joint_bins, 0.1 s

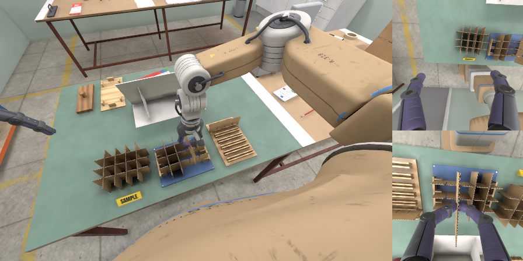R joints 90 16 -106 100 -71 -4 86, 361 -132 162, 2 5 -100, 4 100 5, 0, tips 0 -7 146, 0 7 146. L joints 141 26 -126 101 -72 41 -113, 384 257 415, 0 0 -100, 0 -100 0, 126, tips 0 75 146, 0 -74 147. Torso joints 599. Base. Head -25 55. Camera 83 -29 678, 52 -24 -82, -42 -91 0

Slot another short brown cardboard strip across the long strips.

127 126 128 127 128 127 129 0 128 128 128 128 128 128 128 128 128 128 128 128 128 255 128 128 128 128 128 128 128 128 128 128 128 128
